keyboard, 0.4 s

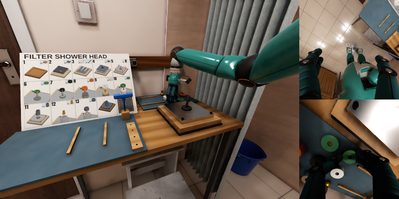R 129 226 560, -3 100 0, -51 -1 -86, 29, tips 0 -23 145, 12 22 146, -12 23 146. L -298 -137 -91, 5 100 6, 59 -7 81, 126, tips 0 75 145, 12 -74 147, -12 -74 147. Base. Head -52 22. Camera 252, 0 37 93, 100 0 0

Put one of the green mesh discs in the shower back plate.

R> d2 r37 s6 x15
